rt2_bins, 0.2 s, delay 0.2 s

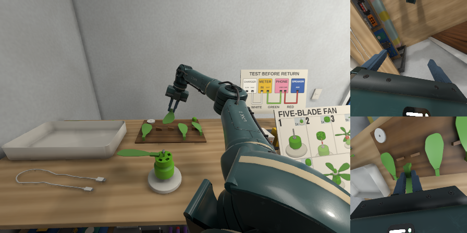R 491 -634 156, 30 11 -95, -81 -49 -31, 16. L 486 191 287, 0 0 -100, 0 100 0, 110. Base. Head -55 24. Camera 82 -76 427, 52 -75 -41, -82 -57 0

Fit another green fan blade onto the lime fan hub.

0 115 151 132 123 131 208 255 128 128 128 128 128 128 0 128 128 128 128 128
